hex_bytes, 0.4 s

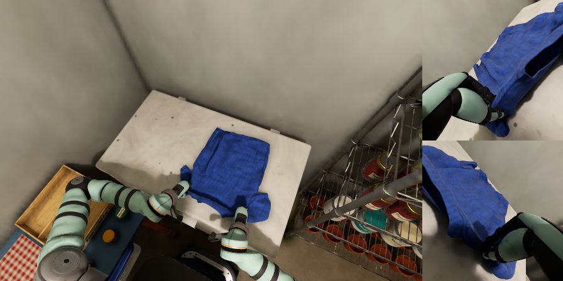R 38 881 147, 5 99 13, 35 -14 93, 0, tips 10 33 105, 19 42 105, 1 42 106. L -168 879 245, 7 99 12, -50 14 -86, 0, tips 13 -32 105, 18 -43 106, 2 -38 105. Base. Camera 966, -7 88 48, 100 8 0

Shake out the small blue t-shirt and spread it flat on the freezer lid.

7F87FD81A82280C800FFF8008008008008008008008008007FE805820800800800FFF800800800800800800800800800800800800
